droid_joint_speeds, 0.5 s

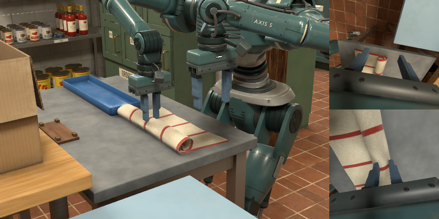R joints 107 6 -117 91 -71 65 -2, 431 22 55, 0 1 -100, 98 -20 0, 23. L joints 89 53 -74 100 92 -106 124, 464 273 168, 0 1 -100, 98 -20 0, 69. Torso joints 361. Base. Camera 1234 925 517, -65 -68 -35, -72 69 -2

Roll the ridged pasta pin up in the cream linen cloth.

[0.12, -0.07, 0.01, 0.43, -0.07, -0.13, 0.47, 0.79, 0.00, 0.00, 0.00, 0.00, 0.00, 0.00, 0.00, 0.37, 0.001, 0.000, 0.000, 0.000]
